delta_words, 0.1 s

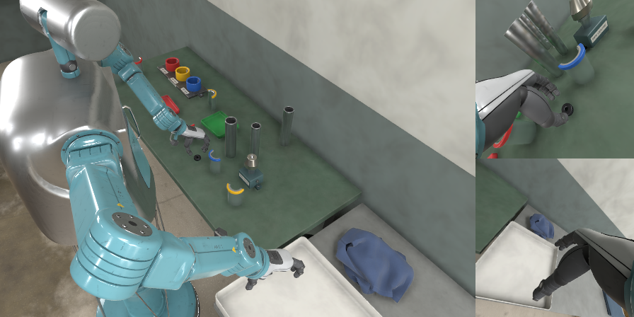R 100 840 423, 0 100 0, 94 0 35, 96, tips 15 -12 123, 21 106 124, 4 106 125. L -143 1076 1090, 0 100 0, -90 0 -44, 41, tips 15 -19 124, 24 -75 125, 6 -75 125. Base. Camera 1974, 1 72 70, 100 -2 0

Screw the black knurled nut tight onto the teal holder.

R right 0 L down 18 away 1t500500500i500500500m500500500 B500500500
